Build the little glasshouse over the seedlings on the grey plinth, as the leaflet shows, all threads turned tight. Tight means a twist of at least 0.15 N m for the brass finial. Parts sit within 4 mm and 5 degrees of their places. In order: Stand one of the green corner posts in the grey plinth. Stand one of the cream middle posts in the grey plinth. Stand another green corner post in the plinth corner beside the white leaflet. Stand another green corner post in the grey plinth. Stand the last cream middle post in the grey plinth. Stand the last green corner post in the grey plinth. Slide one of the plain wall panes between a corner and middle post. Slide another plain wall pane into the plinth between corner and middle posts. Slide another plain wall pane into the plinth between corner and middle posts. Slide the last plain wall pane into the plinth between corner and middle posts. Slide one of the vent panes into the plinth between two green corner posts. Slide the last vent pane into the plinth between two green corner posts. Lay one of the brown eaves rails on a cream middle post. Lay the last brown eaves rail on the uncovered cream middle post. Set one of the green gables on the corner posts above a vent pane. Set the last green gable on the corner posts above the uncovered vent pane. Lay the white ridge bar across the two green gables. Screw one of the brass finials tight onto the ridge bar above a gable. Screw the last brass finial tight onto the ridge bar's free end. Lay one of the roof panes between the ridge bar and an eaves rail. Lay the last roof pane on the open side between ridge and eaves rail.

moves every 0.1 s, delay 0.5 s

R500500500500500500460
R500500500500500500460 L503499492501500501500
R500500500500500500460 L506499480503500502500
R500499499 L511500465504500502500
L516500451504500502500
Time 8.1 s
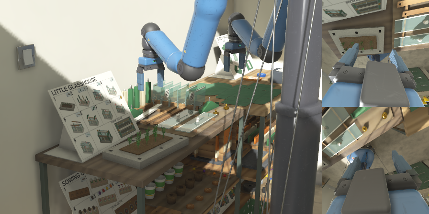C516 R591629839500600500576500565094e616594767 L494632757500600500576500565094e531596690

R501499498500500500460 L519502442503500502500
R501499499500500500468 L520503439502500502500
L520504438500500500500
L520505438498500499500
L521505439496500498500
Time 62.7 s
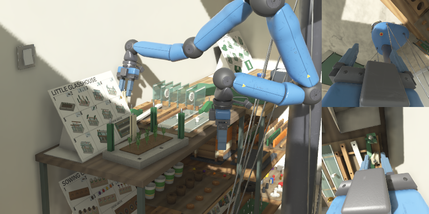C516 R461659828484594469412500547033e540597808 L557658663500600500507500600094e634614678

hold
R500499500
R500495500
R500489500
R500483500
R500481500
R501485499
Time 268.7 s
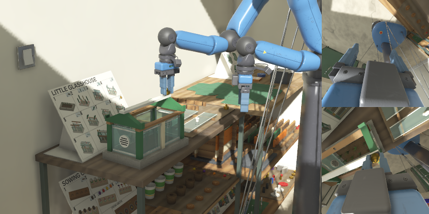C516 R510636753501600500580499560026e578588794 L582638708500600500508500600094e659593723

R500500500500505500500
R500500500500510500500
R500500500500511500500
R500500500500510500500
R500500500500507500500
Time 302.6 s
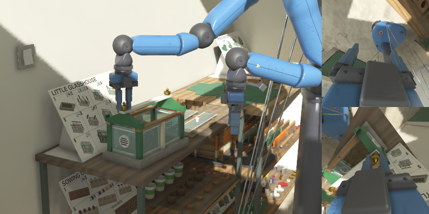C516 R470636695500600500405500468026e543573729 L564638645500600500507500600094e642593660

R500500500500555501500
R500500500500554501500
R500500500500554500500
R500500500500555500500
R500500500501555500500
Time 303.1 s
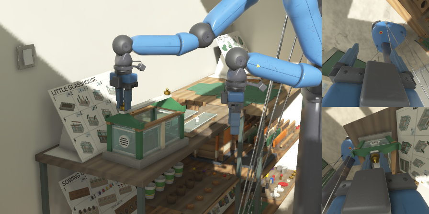C516 R470636695501600500432500574026e542573729 L564638645500600500507500600094e642593660

R500500500501555500500
R500500500500554500500
R500500500500554501500
R500500500500555500500
R500500500500555500500
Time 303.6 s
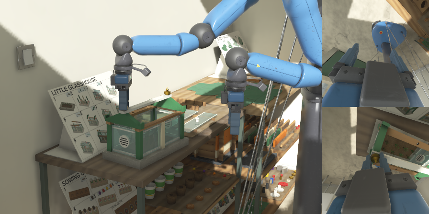C516 R470636695501600500530500596026e542573729 L564638645500600500507500600094e642593660

R500500500501554500500
R500500500500554500500
R500500501500555500500
R500500501500555500500
R500500500500551500510
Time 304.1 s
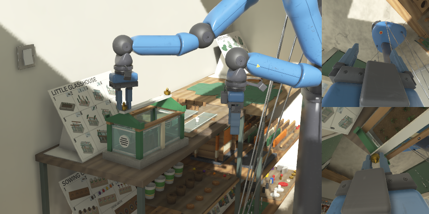C516 R470636695500600500595500532026e543573729 L564638645500600500507500600094e642593660

R500500500500531500500
R501500500500511500500
hold
R500500500
hold
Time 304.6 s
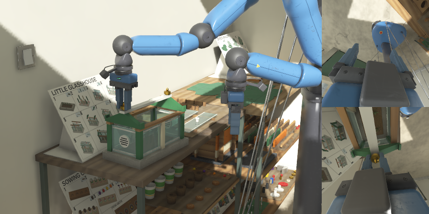C516 R470636695500600500576500435026e543573729 L564638645500600500507500600094e642593660

R500500500500496500500
R500500500500477500500
R500500500500458500500
R500499500500450500500
R500499500500448500500
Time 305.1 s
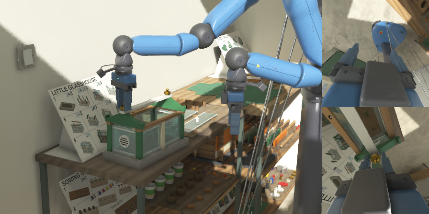C516 R470636695500600500563500422036e543573729 L564638645500600500507500600094e642593660

R500499500500448500500
R501500500500448500500
R501500500500448500500
R500500500500448499500
R500499500500448499500
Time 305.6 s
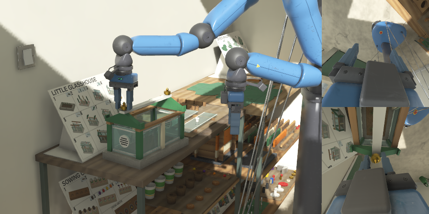C516 R470636695500600500597500474036e543573729 L564638645500600500507500600094e642593660

R500499500500448500500
R500500500500448500500
R500500500500448500500
R500499500500448500500
R500499500500448500500
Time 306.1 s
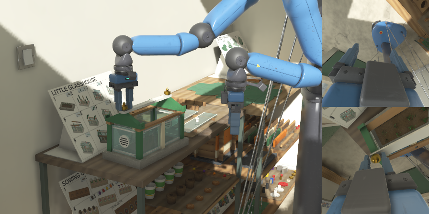C516 R470636695501600500567500574036e542572729 L564638645500600500507500600094e642593660

R500500500500448500500
R500500500500448500500
R500500500500448500500
R500499500500448500500
R501499501500449500500
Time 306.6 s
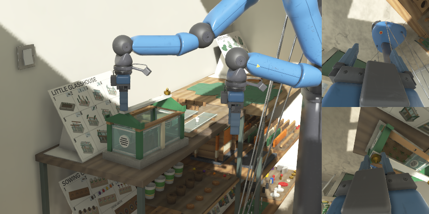C516 R470636695500600500483500599036e542573729 L564638645500600500507500600094e642593660

R501500501500448500500
R500500500500448500500
R500500500500448500500
R500500500500448500500
R500500500500452500500
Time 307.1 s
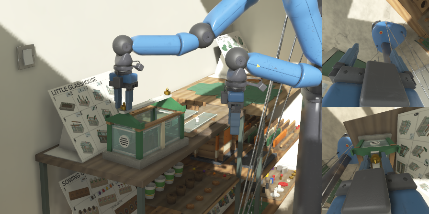C516 R470636695500600500408500540036e543573729 L564638645500600500507500600094e642593660

R500499500500470500500
hold
hold
R500500500500500500465
hold
